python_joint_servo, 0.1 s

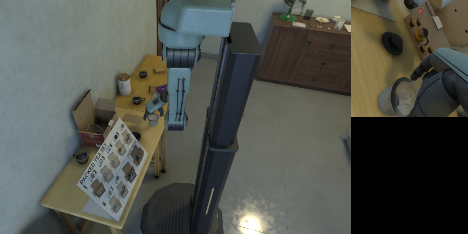R joints 85 5 80 40 -87 -118, 243 -395 789, 11 -24 -97, 91 42 0, 64, tips 19 0 149, 20 113 150, 8 53 90, -13 49 80. Torso joints 767. Base. Camera 64 755 1881, 2 -73 -68, -100 -6 4
arm.servo_j([1.489, 0.088, 1.405, 0.693, -1.520, -2.053])
arm.gripper.move(0.064)
arm.move_thumb(0.019, 0.000, 0.149)
arm.move_index(0.020, 0.113, 0.150)
arm.move_middle(0.008, 0.053, 0.090)
arm.move_ring(-0.013, 0.049, 0.080)
torso.move(0.767)
base.move(0.000, 0.000, 0.000)

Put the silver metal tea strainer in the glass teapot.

arm.servo_j([1.488, 0.086, 1.408, 0.692, -1.519, -2.052])
arm.gripper.move(0.061)
arm.move_thumb(0.019, 0.002, 0.149)
arm.move_index(0.020, 0.108, 0.150)
arm.move_ring(-0.014, 0.049, 0.080)
